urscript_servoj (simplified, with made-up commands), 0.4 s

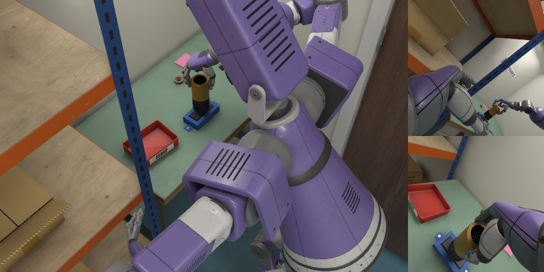R joints 129 83 -118 132 54 -53 52, 431 -267 155, -1 0 -100, 98 18 -1, 51, tips 14 13 124, 24 79 125, 6 80 125, -10 42 56. L joints 8 113 -66 128 50 77 77, 230 243 230, 4 -100 -3, -100 -3 -8, 96, tips 15 12 123, 21 -106 124, 4 -106 125, -13 -107 122. Torso joints 442. Base. Camera -139 626 1170, 34 -54 -77, -86 -50 -3
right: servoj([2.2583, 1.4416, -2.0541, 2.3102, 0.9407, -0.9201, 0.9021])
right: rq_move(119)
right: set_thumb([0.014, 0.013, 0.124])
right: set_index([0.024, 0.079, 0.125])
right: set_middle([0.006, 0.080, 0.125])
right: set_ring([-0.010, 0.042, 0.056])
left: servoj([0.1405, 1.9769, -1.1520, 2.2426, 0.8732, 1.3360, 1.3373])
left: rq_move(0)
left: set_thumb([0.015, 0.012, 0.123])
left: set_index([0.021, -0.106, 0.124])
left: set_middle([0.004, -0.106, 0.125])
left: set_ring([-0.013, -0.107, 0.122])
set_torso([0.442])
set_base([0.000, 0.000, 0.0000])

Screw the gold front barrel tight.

right: servoj([2.0818, 1.1533, -1.8917, 2.3468, 0.8068, -1.5869, 1.9245])
right: rq_move(160)
right: set_thumb([0.017, 0.030, 0.122])
right: set_index([0.023, 0.070, 0.124])
right: set_middle([0.006, 0.072, 0.124])
right: set_ring([-0.010, 0.042, 0.057])
left: servoj([0.1380, 1.9701, -1.1501, 2.2377, 0.8720, 1.3324, 1.3389])
set_torso([0.443])
set_base([0.000, 0.000, 0.0001])
